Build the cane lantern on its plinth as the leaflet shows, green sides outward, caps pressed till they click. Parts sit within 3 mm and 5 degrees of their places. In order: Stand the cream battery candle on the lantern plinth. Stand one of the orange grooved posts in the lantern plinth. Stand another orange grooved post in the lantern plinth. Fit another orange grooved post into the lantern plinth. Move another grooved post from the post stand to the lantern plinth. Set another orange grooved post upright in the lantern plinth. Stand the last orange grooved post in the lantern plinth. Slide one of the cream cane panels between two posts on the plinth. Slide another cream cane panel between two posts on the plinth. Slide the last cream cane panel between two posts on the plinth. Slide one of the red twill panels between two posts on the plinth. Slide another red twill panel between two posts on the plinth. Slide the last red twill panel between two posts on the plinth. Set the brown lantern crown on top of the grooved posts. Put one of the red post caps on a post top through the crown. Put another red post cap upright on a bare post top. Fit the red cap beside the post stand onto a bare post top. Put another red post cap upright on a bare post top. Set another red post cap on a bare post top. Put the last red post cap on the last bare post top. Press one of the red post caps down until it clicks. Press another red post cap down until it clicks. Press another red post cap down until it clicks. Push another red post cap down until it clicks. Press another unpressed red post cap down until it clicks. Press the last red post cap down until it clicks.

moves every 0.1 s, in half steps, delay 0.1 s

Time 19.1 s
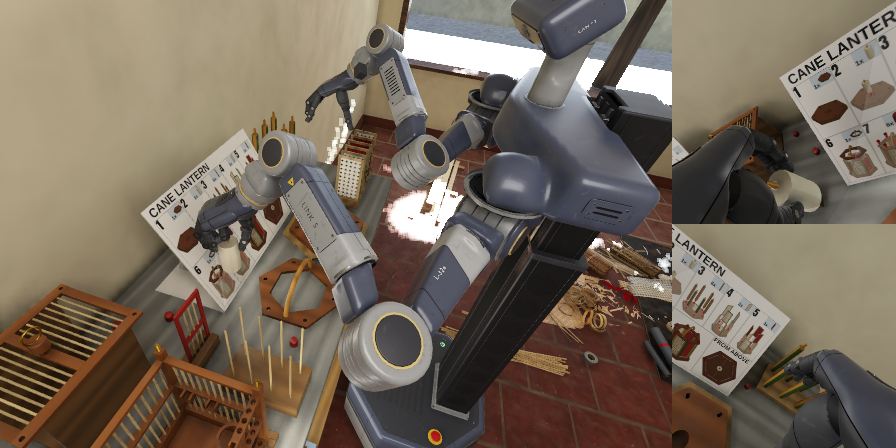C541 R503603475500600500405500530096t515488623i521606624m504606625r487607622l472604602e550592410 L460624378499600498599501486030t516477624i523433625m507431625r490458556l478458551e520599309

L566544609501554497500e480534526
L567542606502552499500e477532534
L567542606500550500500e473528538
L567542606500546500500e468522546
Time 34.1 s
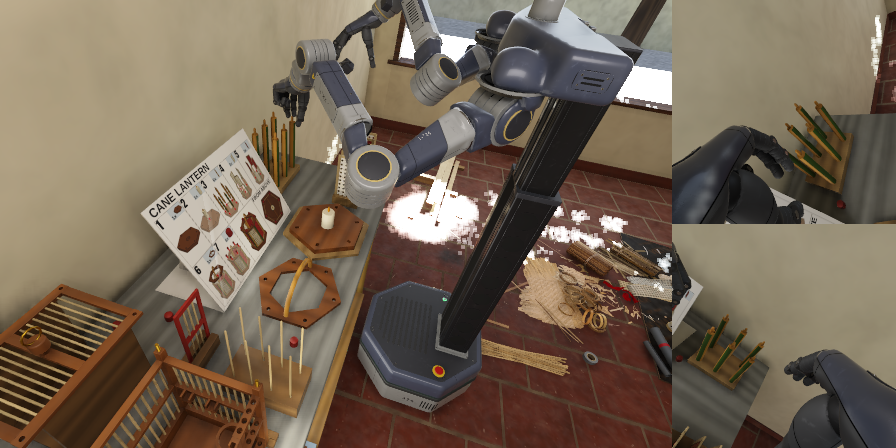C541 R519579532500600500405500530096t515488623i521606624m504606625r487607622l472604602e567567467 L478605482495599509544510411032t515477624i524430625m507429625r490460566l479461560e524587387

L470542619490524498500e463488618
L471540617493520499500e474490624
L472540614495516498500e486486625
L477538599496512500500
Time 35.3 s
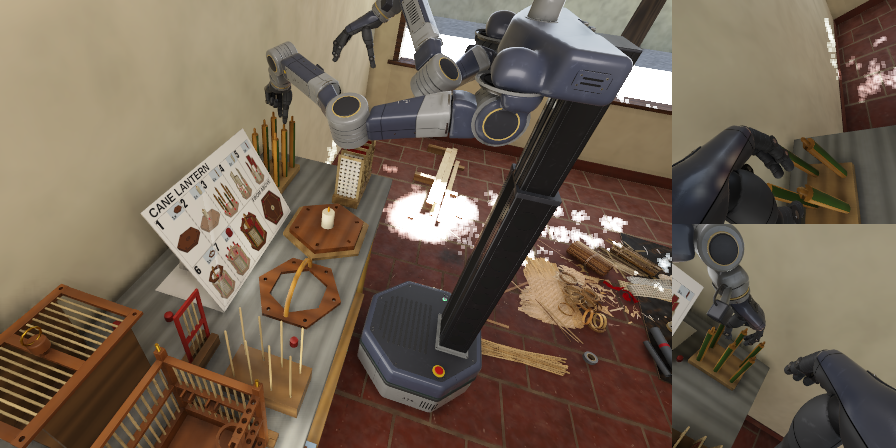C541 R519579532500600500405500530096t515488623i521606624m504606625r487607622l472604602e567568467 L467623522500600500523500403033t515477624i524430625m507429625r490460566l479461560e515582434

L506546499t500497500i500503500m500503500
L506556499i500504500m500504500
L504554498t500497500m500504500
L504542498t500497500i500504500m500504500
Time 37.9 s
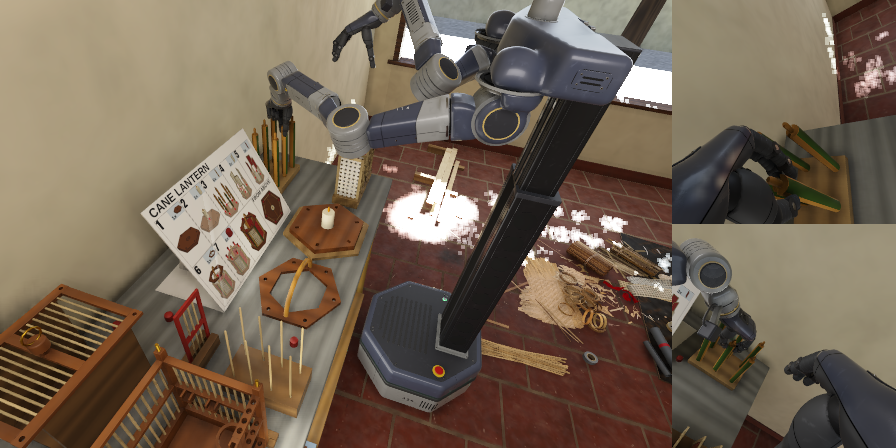C541 R519579532500600500405500530096t515488623i521606624m504606625r487607622l472604602e567568467 L468633521500600500523500403014t514470624i524441625m506441625r490459557l478458552e517587433

L543440443500506500500r500499499l500500499
L556436422500510500500e496494413
L564434410499514498500
L569438406499518498500
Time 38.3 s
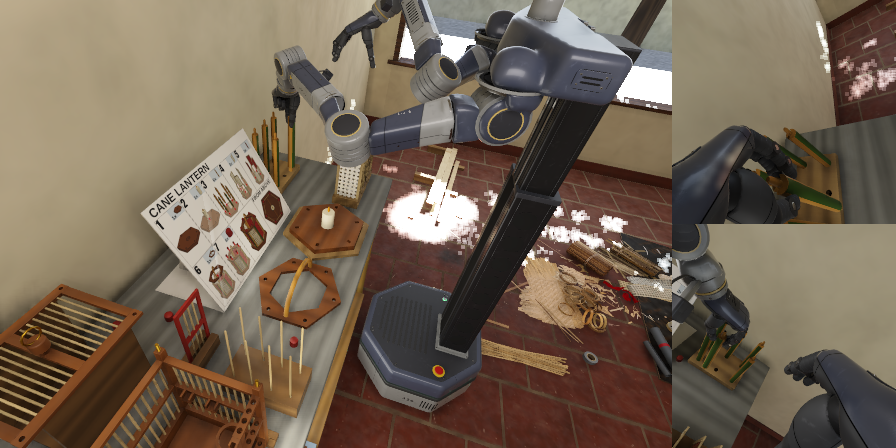C541 R519579532500600500405500530096t515488623i521606624m504606625r487607622l472604602e567567467 L477618507499600500517500401014t514470624i524441625m506441625r490457556l478458551e516585413

L570442405499520498500
L571456402497522499500e522504419
L573472400497526499500e530512418
L575492396499526498500e542526419
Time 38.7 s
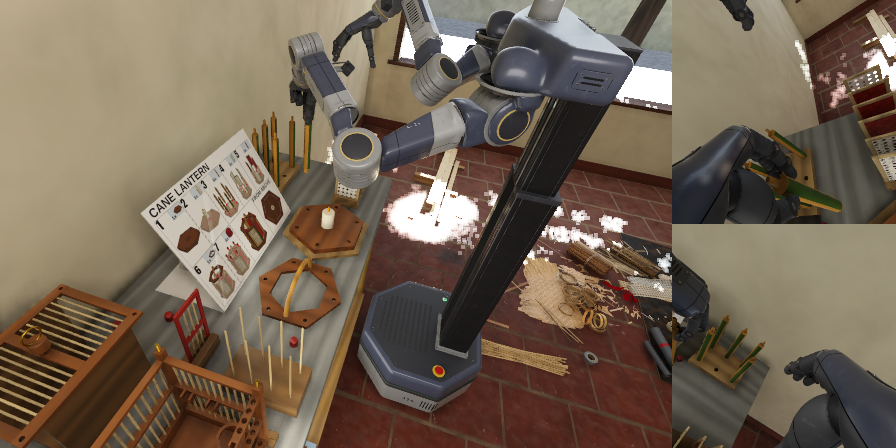C541 R519579532500600500405500530096t515488623i521606624m504606625r487607622l472604602e567567467 L490608489499600500504500400014t514470624i524441625m506441625r490457556l478458551e519586398

L575510396498526496500e553540421
L574530399499524498500e565550427
L571546402499522498500e577556430
L569556406499520498500e586558437
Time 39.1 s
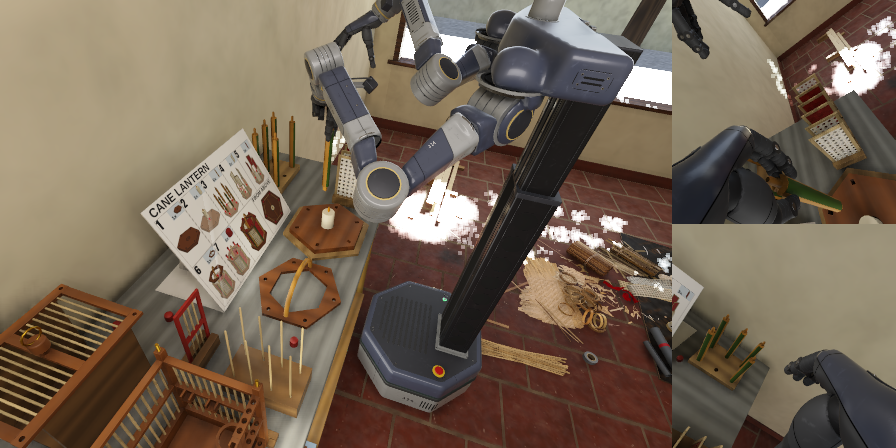C541 R519579532500600500405500530096t515488623i521606624m504606625r487607622l472604602e567567467 L507611463499600500484500401014t514470624i524441625m506441625r490457556l478458551e535596377

L568562408499516498500e597558446
L561560418499512498500
L550556433499510498500
L536550457
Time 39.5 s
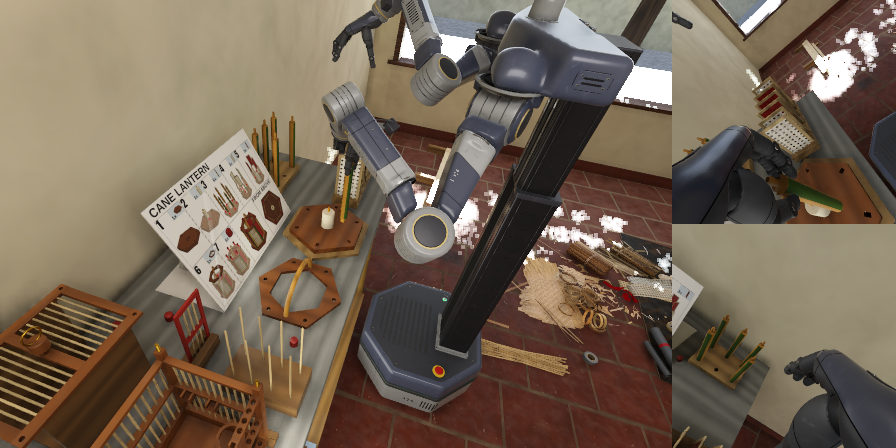C541 R519579532500600500405500530096t515488623i521606624m504606625r487607622l472604602e567567467 L520624444499600501473500404014t514470624i524441625m506441625r490457556l478458551e556608367

L520540481
L507528495497502499500
hold
hold
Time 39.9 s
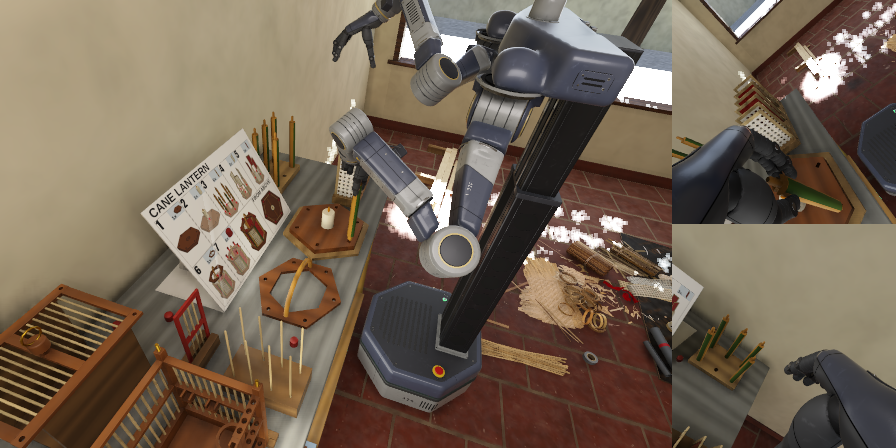C541 R519579532500600500405500530096t515488623i521606624m504606625r487607622l472604602e567567468 L523631439500600500471500404014t514470624i524441625m506441625r490457556l478458551e562612367

hold
L505500502
L504504505
L502506510
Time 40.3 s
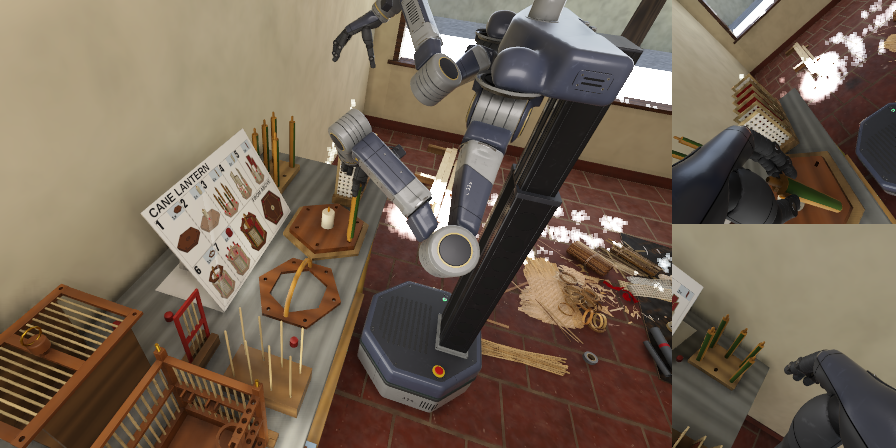C541 R519579532500600500405500530096t515488623i521606624m504606625r487607622l472604602e567567467 L523631439500600499471499404014t514470624i524441625m506441625r490457556l478458551e562612367

L502508510
L502510506
L503510503
L504510500
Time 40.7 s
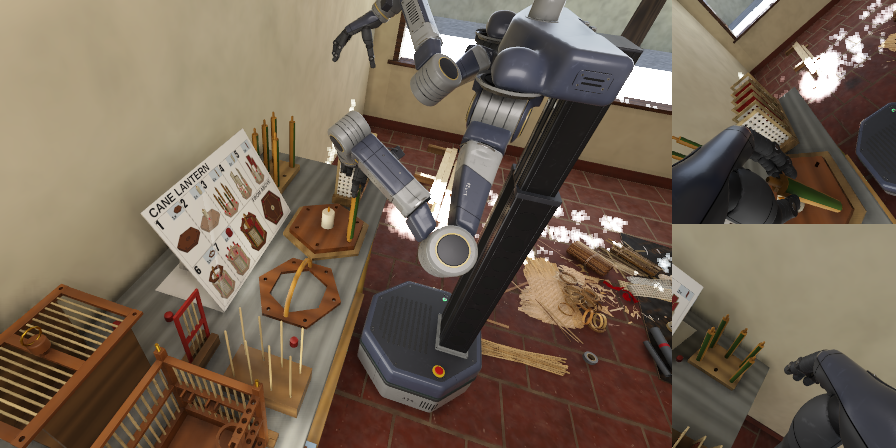C541 R519579532500600500405500530096t515488623i521606624m504606625r487607622l472604602e567567467 L523633441500600499471499404014t514470624i524441625m506441625r490457556l478458551e562613368

L504512500
L504512500501498502500
L504510498
L504510498502500499500
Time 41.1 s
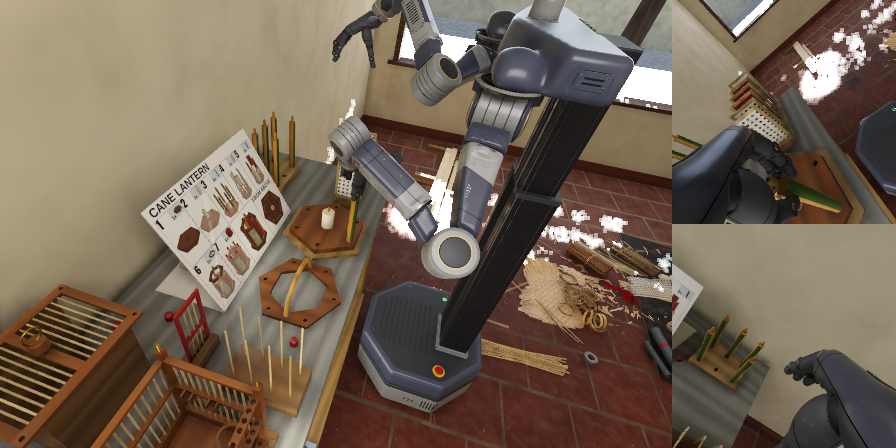C541 R519579532500600500405500530096t515488623i521606624m504606625r487607622l472604602e567567467 L523636440499600500472500404014t514470624i524441625m506441625r490457556l478458551e564614368

L502510499502498499500
L503508501
hold
hold
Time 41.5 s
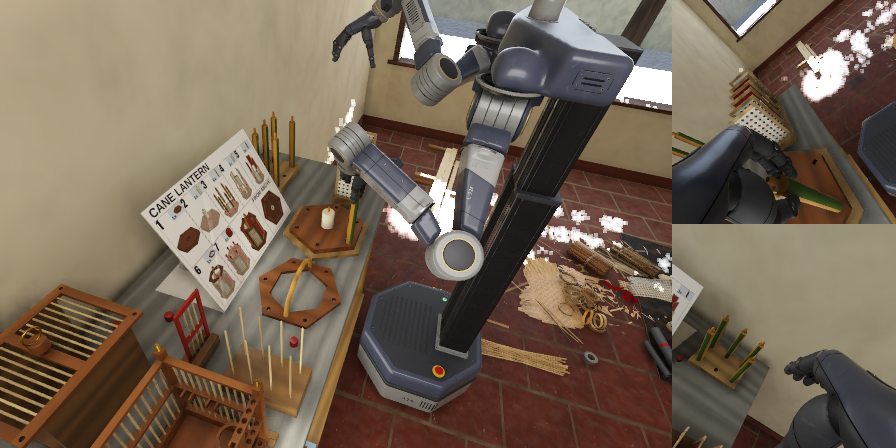C541 R519579532500600500405500530096t515488623i521606624m504606625r487607622l472604602e567567467 L523638440500600501473501404014t514470624i524441625m506441625r490457556l478458551e566616369

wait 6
L503502501t501494499i500503499m500503499
Lt500499500i500501500m500501500
Lt500501500i500499500m500499500
Lt500502500i500497500m500497500
Lt500503500i500496500m500496500
L505502502t500507500i500491500m500490500r500501502l500501501
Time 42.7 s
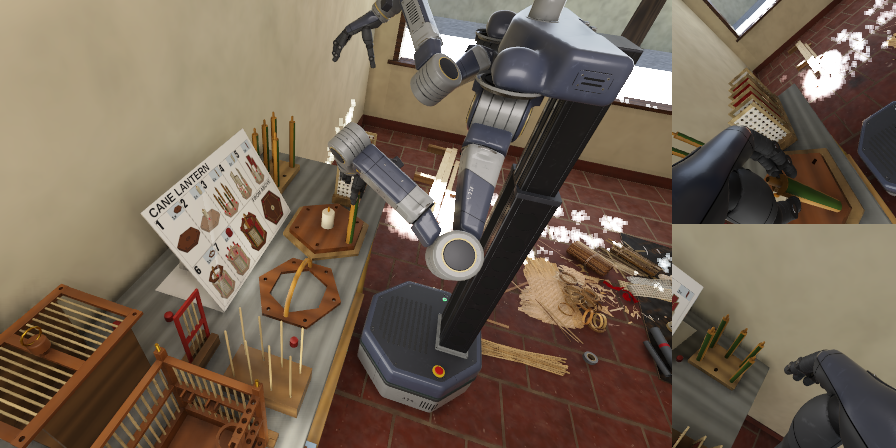C541 R519579532500600500405500530096t515488623i521606624m504606625r487607622l472604602e567567467 L523638440500600501473501404019t514472624i524438625m506438625r490457556l478458551e566616369

Lt501505500m500492500r500501504l500501504
Lt501502500r500503505l500501503
L503496501r500501506l501501505
L503476501
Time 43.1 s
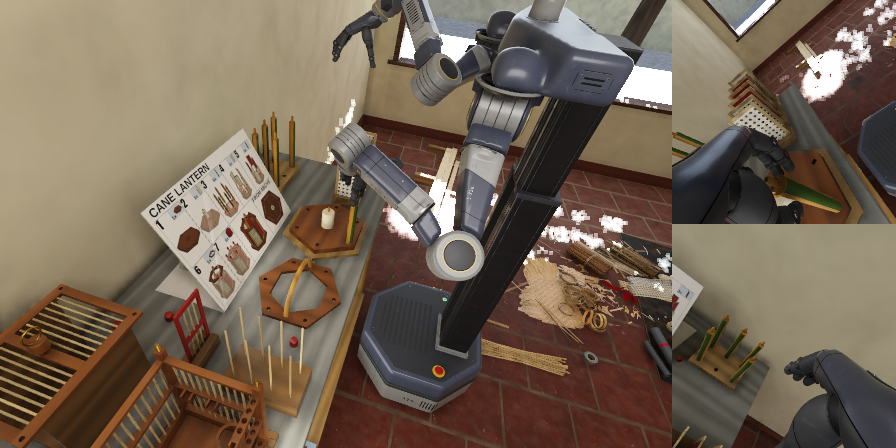C541 R519579532500600500405500530096t515488623i521606624m504606625r487607622l472604602e567567467 L523638440500600501473501404031t515477624i524431625m506430625r490460560l478460554e566616369

L503452503i499499500m500499500r500499503l500500503
L502432504500496500500t500501500r500500502l500500502
L492424512500488500500i500499500r500500502
L463440540500476500500e434458504
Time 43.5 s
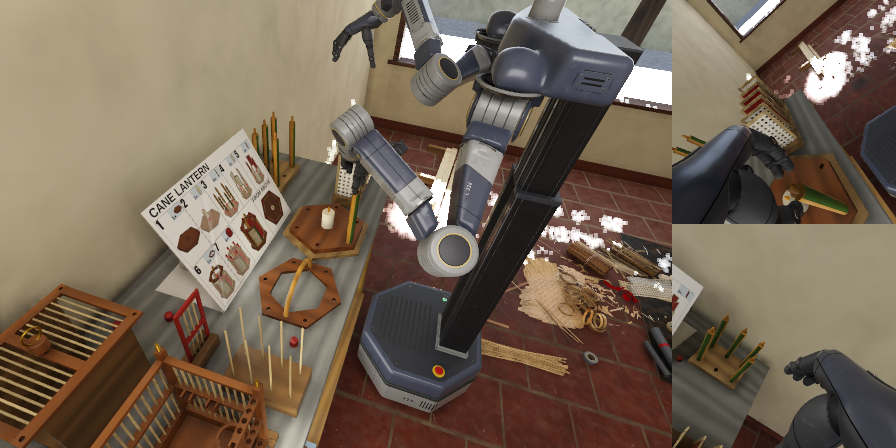C541 R519579532500600500405500530096t515488623i521606624m504606625r487607622l472604602e567567467 L522624441500600501477501403032t515477624i523430625m506429625r490460565l478460558e559610367

L431464568500464500500r500500501l501500501
L415482582500454500500
R503502503 L414494584500448500500
L420498577499442503500l500501501
